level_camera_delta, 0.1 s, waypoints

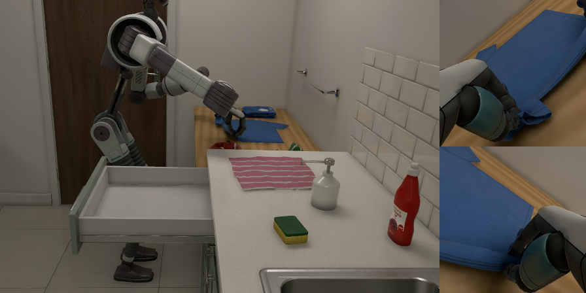R 110 659 2109, 0 100 0, 100 0 6, 0, tips 23 51 151, 30 71 154, 6 71 153. L 18 634 2399, -2 100 0, -99 -2 12, 0, tips 22 -59 150, 28 -74 156, 6 -58 149. Base. Camera 1503, 2 33 94, 100 -5 0

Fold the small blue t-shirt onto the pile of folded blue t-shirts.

R504494500500500503500t500504499i500495499m500499500 L508486501500497502500t504473486i500530487m500501499 B499500500
